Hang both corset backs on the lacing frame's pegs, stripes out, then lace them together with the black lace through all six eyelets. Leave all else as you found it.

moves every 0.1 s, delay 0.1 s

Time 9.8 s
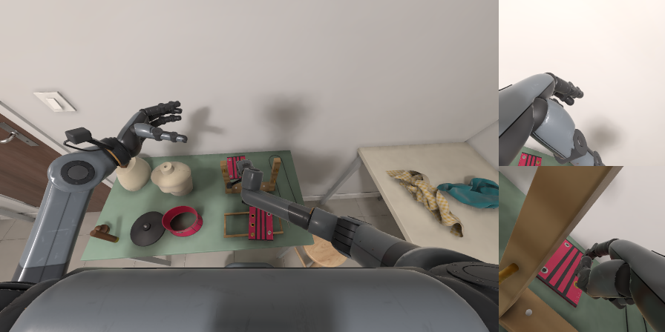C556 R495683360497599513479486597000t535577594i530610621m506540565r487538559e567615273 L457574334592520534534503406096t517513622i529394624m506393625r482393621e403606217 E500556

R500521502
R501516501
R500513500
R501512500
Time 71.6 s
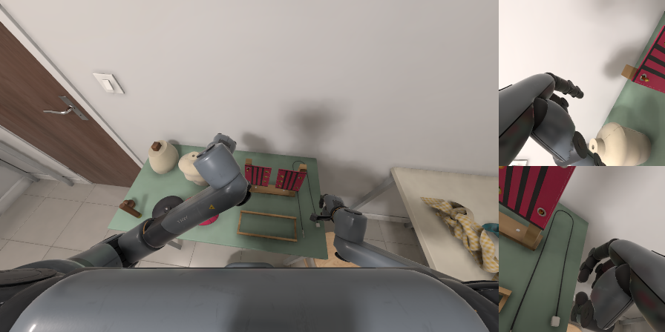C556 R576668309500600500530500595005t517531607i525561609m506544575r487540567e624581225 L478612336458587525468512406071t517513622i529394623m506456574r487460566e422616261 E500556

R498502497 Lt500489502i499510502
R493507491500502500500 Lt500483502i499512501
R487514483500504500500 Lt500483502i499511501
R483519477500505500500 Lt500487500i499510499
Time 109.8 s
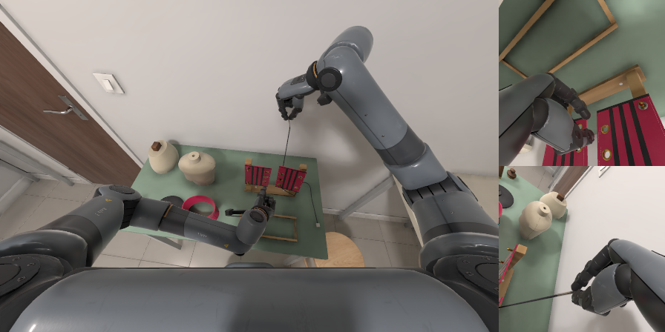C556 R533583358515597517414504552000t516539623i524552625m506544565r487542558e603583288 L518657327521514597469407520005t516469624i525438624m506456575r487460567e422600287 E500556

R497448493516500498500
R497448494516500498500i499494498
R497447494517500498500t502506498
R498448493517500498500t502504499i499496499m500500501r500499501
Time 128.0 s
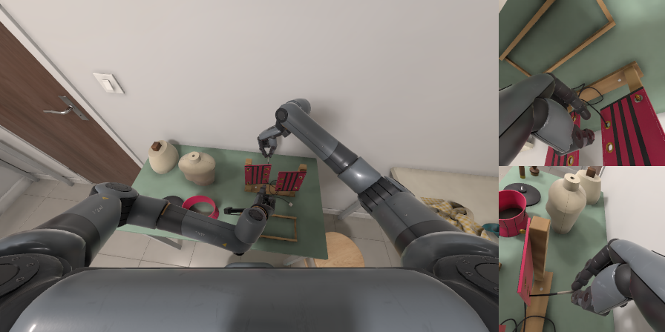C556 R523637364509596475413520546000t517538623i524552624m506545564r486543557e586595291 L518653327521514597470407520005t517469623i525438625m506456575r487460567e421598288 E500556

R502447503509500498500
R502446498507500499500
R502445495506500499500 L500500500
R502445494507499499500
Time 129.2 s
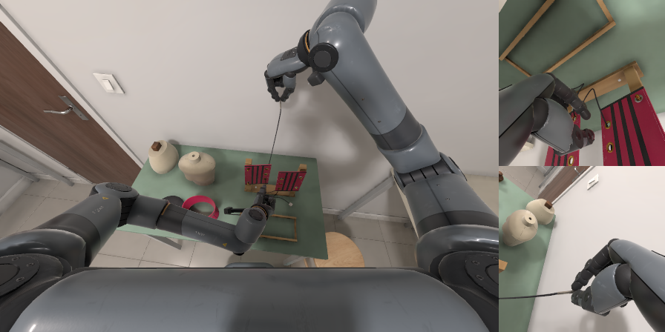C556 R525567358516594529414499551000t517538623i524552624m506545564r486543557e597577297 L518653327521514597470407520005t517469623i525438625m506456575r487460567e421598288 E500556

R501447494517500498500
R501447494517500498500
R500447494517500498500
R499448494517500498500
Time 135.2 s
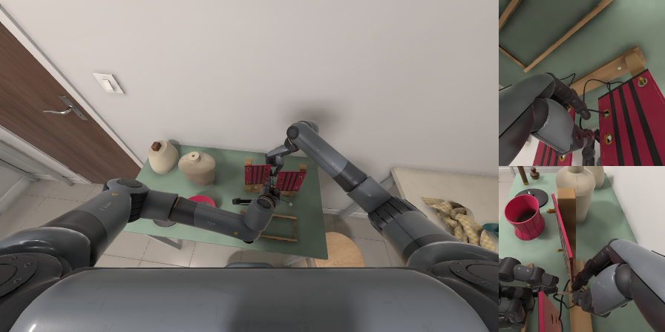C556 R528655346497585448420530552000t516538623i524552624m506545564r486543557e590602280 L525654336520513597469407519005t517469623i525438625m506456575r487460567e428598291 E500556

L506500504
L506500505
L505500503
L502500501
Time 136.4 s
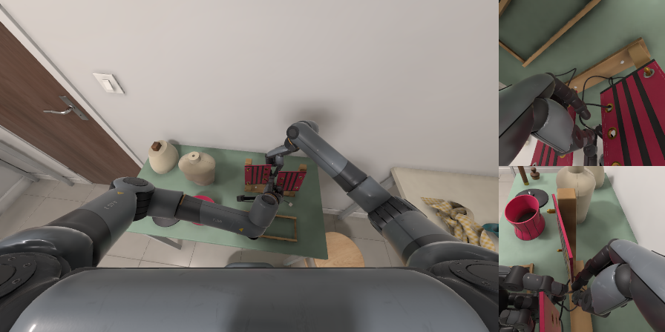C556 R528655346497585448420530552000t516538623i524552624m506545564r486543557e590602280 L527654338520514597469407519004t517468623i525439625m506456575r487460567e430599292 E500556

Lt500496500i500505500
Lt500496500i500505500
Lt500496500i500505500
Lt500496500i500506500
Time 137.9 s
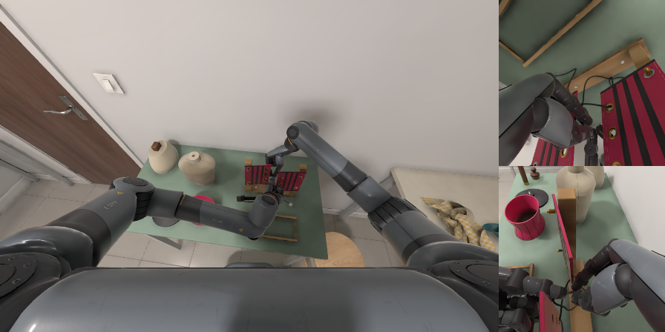C556 R528655346497585448420530552000t517538623i524552625m506545564r486543557e590602280 L527654338520514597469407519000t516463624i524448625m506456571r487459563e430599292 E500556

Lt501504500i501491501m500500503r500500503
Lt500506500i501490500m500500504
Li501493499
Lt500503500m500500501
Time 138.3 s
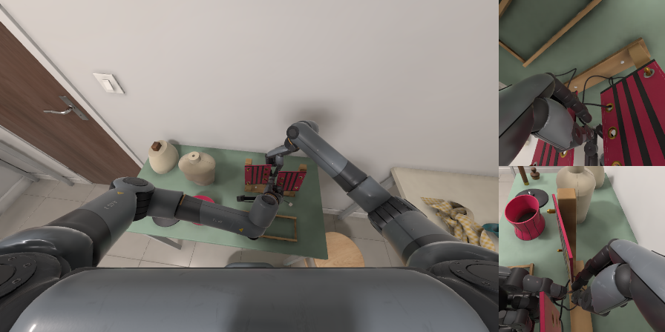C556 R528655346497585448420530552000t517538623i524552625m506545564r486543557e590602280 L527654338520514597469407519002t517467624i525440626m506456574r487459566e430599292 E500556

hold
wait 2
L501499500
hold
L501499500
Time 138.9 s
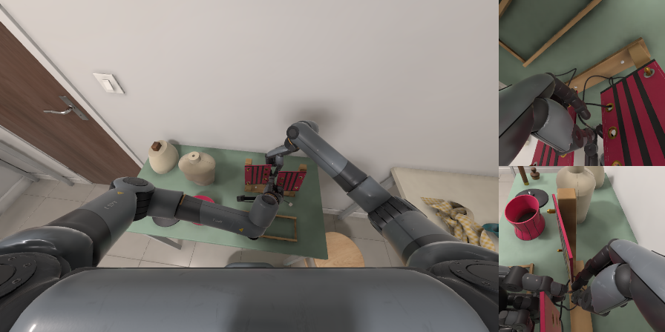C556 R528655346497585448420530552000t517538623i524552625m506545564r486543557e590602280 L528654338520514597469407519005t517469624i525438625m506456575r487459566e430599292 E500556

hold
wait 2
L499500500t500498500i500501500
Lt500494500i500504500
L499500499
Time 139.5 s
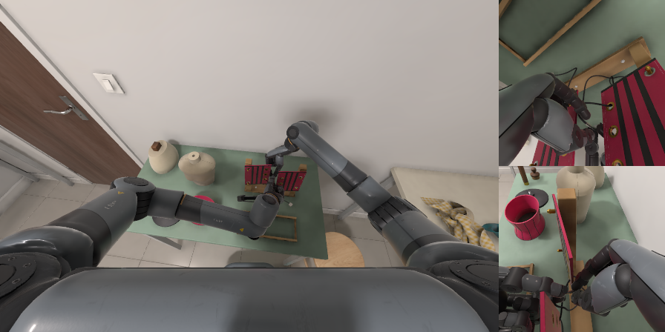C556 R528655346497585448420530552000t517538623i524552625m506545564r486543557e590602280 L528653338520514597469407519004t517468624i525439625m506456575r487459566e430599292 E500556

Lt500495500i500504500
Lt500495500i500504500
L500500500t500495500i500504500
Lt500495500i500505500
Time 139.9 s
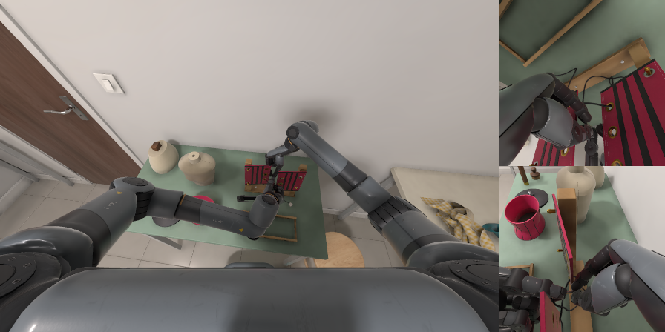C556 R528655346497585448420530552000t517538623i524552625m506545564r486543557e590602280 L527653338520514597469407519000t517461624i524444625m506456575r487459566e430599292 E500556

Lt500497499i500503499
Lt501495499i500505499m500500498r500500499
Lm500500497r500500498
hold
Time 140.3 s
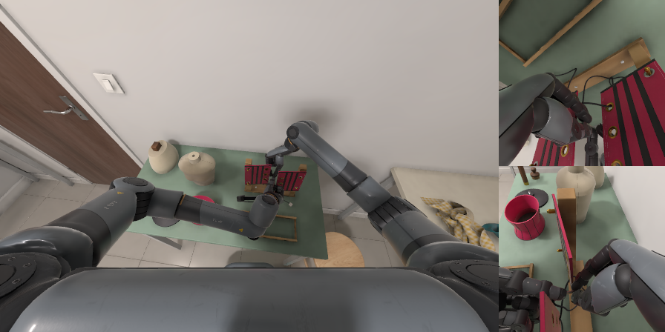C556 R528655346497585448420530552000t517538623i524552625m506545564r486543557e590602280 L527653338520514597469407519000t516460624i524445625m506456574r487459566e430599292 E500556

Lm500500498r500500498
hold
hold
Rt502503499i500497499
Rt501500500i500499500
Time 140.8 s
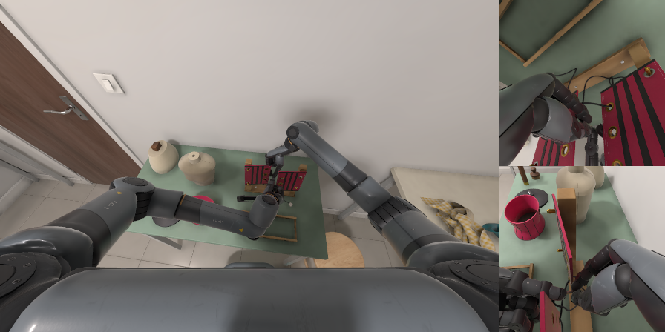C556 R528655346497585448420530552000t517538623i524552625m506545564r486543557e590602280 L527653338520514597469407519000t516460624i524445626m506456571r487459563e430599292 E500556

Rt500499500i500501500
Rt500498500i500501500
Rt500498500i500502500
Rt500497500i500503500
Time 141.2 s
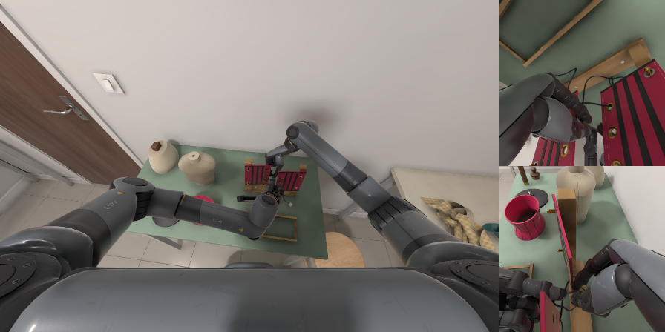C556 R528655346497585448420530552000t516536623i524554625m506545564r486543557e590602280 L527653338520514597469407519000t516460624i524445626m506456571r487459563e430599292 E500556

Rt500495500i500507500m500499504r500499503
Rt500496500m500500506r500498506
Rm500500506r500498507
Rm500500506r500499505
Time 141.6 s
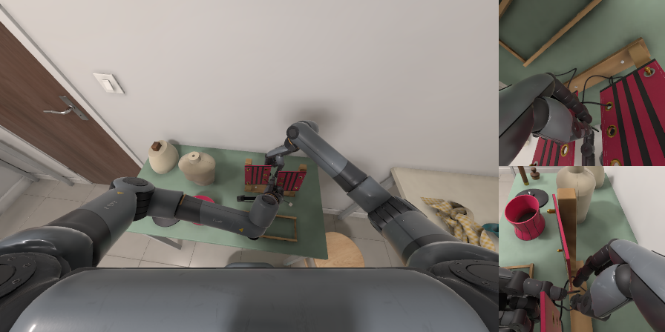C556 R528655346497585448420530552004t516532623i525561625m506545570r487541562e590602280 L527653338520514597469407519000t516460624i524445626m506456571r487459563e430599292 E500556

Rr500500504
Rm500499503
R501500503r500500502 L499500495
R502501508500499500500m500500501 L498500487
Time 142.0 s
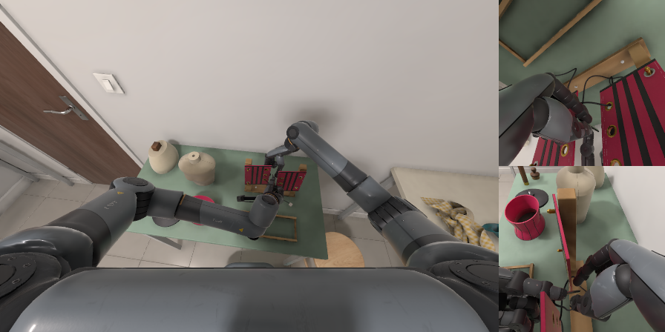C556 R529655346497585448420530552004t516531623i525561625m506544574r487541566e590602281 L527653337520514597469407519000t516460624i524445626m506456571r487459563e430599292 E500556

R505501506501495499500 L498500480
R509502498502490499500 L500500477
R512503492502487500500 L506500476
R513504489502486500500 L514502477
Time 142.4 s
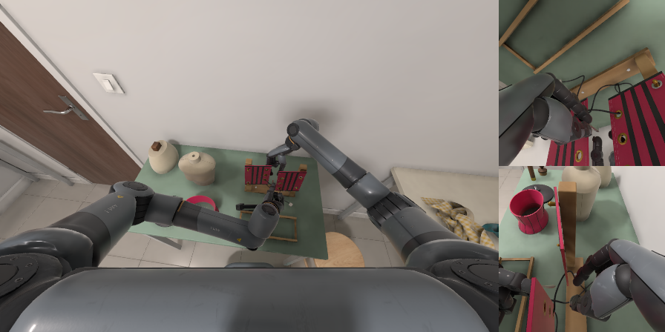C556 R532656346504586449414529543005t516531623i525561625m506544575r487541567e590601282 L528654328520514597469407520000t516460624i524445626m506456571r487459563e430601289 E500556

R512504490501488500500 L518503482500499500500
R509502493501491500500 L519503488499498500500e521507498
R504501496 L514502494
R501501498500498499500 L506501498
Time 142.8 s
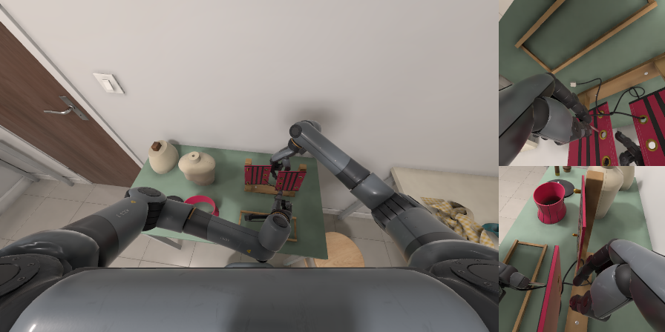C556 R536657343511587452409529531005t516531623i525561625m506544575r487541567e592600282 L535655322519514597469407520000t516460624i524445626m506456571r487459563e438605288 E500556

hold
L499500500
hold
hold
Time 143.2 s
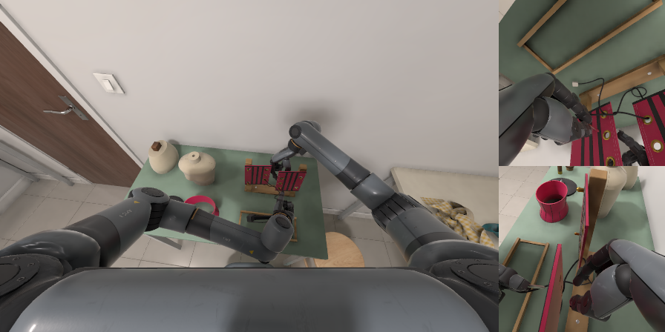C556 R536657343512587452409530531005t516531623i525561625m506544575r487541567e592600282 L535655322519515597469407520000t516460624i524445626m506456571r487459563e438605288 E500556

R499499497500501501500 L500500507
R498498493499502501500 L499501513
R498499492 L499501514
R499500494 L499500511
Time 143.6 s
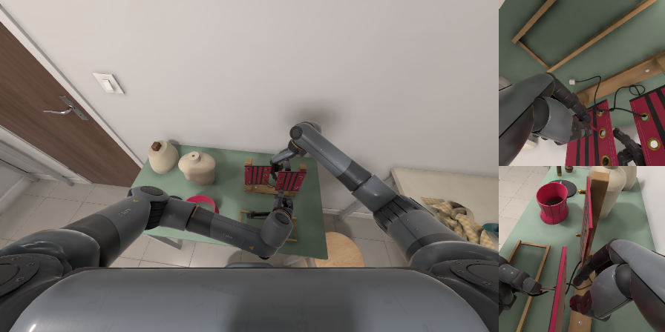C556 R535656341510587451410529532005t516531623i525561625m506544575r487541567e593601280 L535655327518515597469407520000t516460624i524445626m506456571r487459563e438604289 E500556

R500500497 L500500509
L500500509
L501500509
L500501509
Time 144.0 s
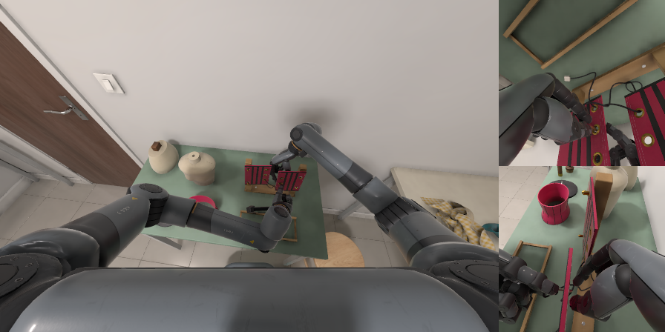C556 R536657340510587451410529532005t516531623i525561625m506544575r487541567e593601279 L535655331518515597469407520000t516460624i524445626m506456571r487459563e438603290 E500556

L500501506
L500500502
hold
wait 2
Rt501502500i500497500
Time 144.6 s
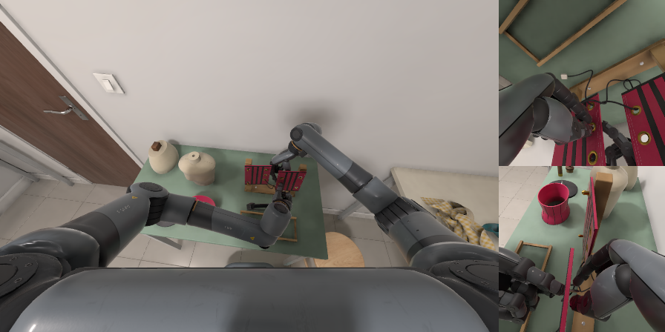C556 R536657340510586451410529532004t516531623i525561625m506544575r487541567e593601279 L535656332519515597469407520000t516460624i524445626m506456571r487459563e438602290 E500556

Rt500505500i499495500
R499500499i499494500
Rt500504500i500494500
Rt500504500i499494500
Rt500504500
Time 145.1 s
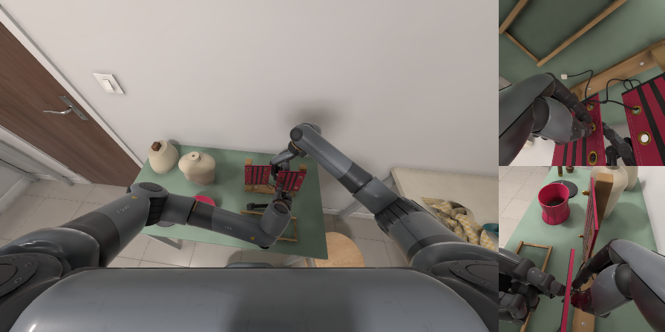C556 R535657340510587451410529532000t517536623i524555625m506544575r487541567e593601279 L535656332519515597469407520000t516460624i524445626m506456571r487459563e438602290 E500556

Rt500502500i500498499
R500501500t501502499i500495498m500500499r500500499
Rm500500498r500500498
Ri500498499m500500497r500500497
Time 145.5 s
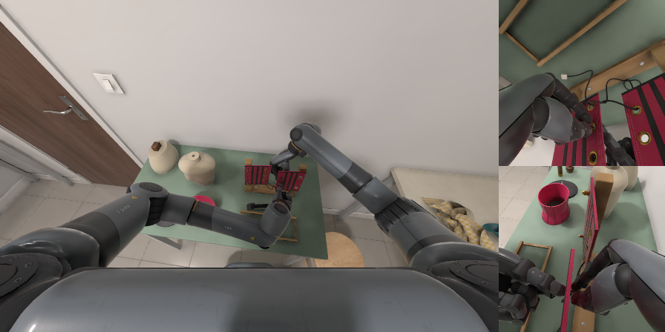C556 R535657340510586451410529532000t516536624i524550625m506544574r487541566e593601279 L535656332519515597469407520000t516460624i524445626m506456571r487459563e438602290 E500556

hold
hold
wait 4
Ri500501500m500500499r500500499
Rt500502499
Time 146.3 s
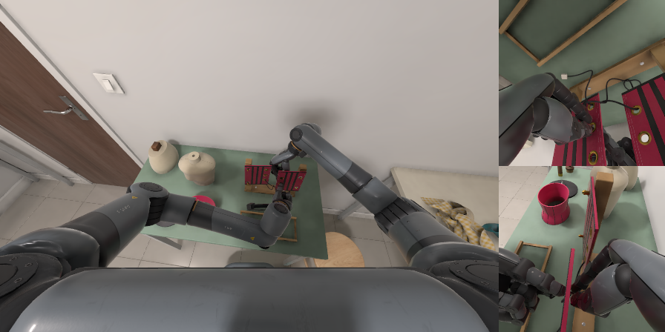C556 R535657340510587451410529532000t516535624i524549624m506544572r487541564e593601279 L535656332519515597469407520000t516460624i524445626m506456571r487459563e438602290 E500556

Rt500499500m500500501r500500501
Rt500499500m500500501r500500501
Rt500499500i500503501
Rt500498500i500504501
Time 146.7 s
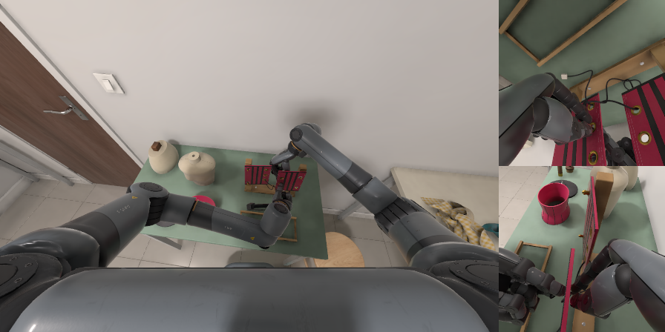C556 R535657340510586451410529532000t516533624i524549624m506544572r487540564e593601279 L535656332519515597469407520000t516460624i524445626m506456571r487459563e438602290 E500556

Rt501496499i501508501
Rt501494499i502516500m500500501r500500501
Rt501496500i502517501m500500502r500500502
Rt500499500i501508499m500500502
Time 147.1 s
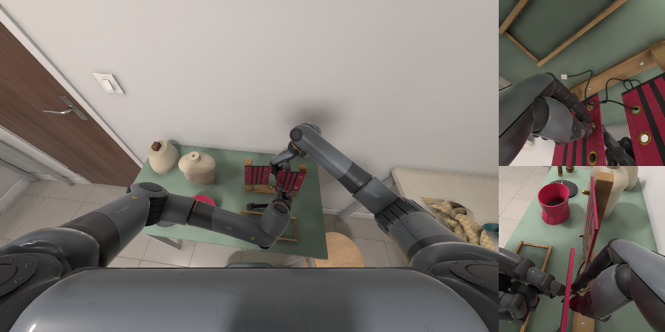C556 R535657340510586451410529532006t517528623i524558626m506544572r487540564e593601279 L535656332519515597469407520000t516460624i524445626m506456571r487459563e438602290 E500556

Ri500501499m500500502r500500502
R501500500t500501500
R501500499i500498500
R501501499t500501500
